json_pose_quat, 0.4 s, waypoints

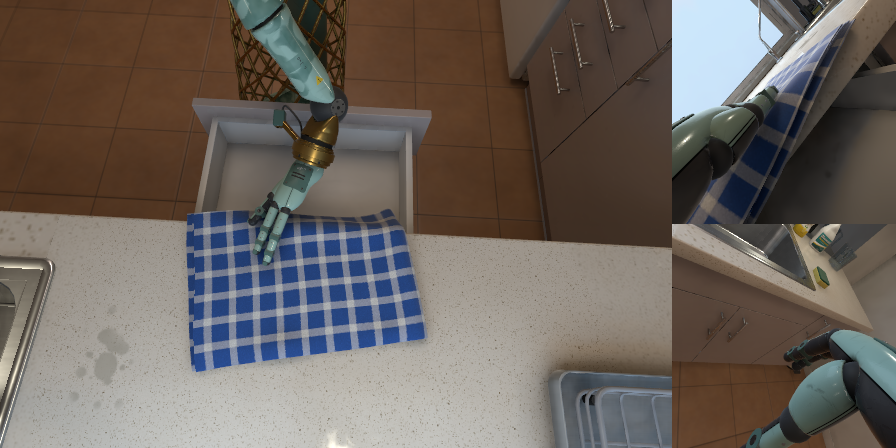R 427 4 1043, 0 0 -100, 100 0 0, 81, tips 13 -10 103, 18 89 104, 3 90 105. L 376 519 862, 35 15 -92, -83 -41 -38, 24, tips 47 -87 63, 23 -120 82, 3 -128 86. Camera 461 728 1457, -23 -24 -94, -74 67 1
{"right": {"position": [0.427, 0.004, 1.043], "rotation": [0.000, -0.707, -0.708, 0.001], "gripper": 0.081, "thumb": [0.013, -0.010, 0.103], "index": [0.018, 0.089, 0.104], "middle": [0.003, 0.090, 0.105]}, "left": {"position": [0.376, 0.519, 0.862], "rotation": [0.161, -0.834, 0.517, -0.110], "gripper": 0.024, "thumb": [0.047, -0.087, 0.063], "index": [0.023, -0.120, 0.082], "middle": [0.003, -0.128, 0.086]}}

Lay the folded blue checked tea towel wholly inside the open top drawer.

{"right": {"rotation": [0.000, -0.707, -0.708, 0.000]}, "left": {"position": [0.369, 0.514, 0.859], "rotation": [0.147, -0.830, 0.527, -0.107], "gripper": 0.009, "thumb": [0.047, -0.087, 0.062], "index": [0.023, -0.119, 0.084], "middle": [0.005, -0.120, 0.093]}}
